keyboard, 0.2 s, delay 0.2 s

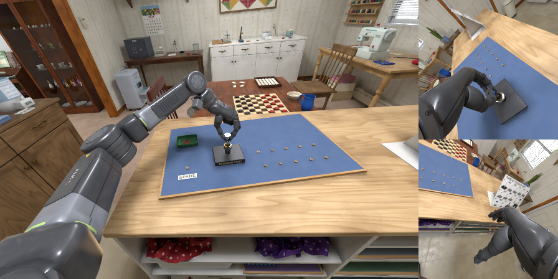R 411 193 66, 0 100 0, 52 0 86, 96, tips 15 -12 123, 21 106 124, 4 106 125, -13 107 122, -28 104 102. L 39 367 517, 0 100 0, -100 0 3, 15, tips 20 -32 124, 24 -63 125, 6 -62 124, -10 -43 56, -22 -42 51. Base. Head 31 29. Camera 492, -5 60 80, 100 8 0

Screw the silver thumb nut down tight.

L> e6 x15 thumb -1 1 1 index 0 -1 0 middle 0 -1 0
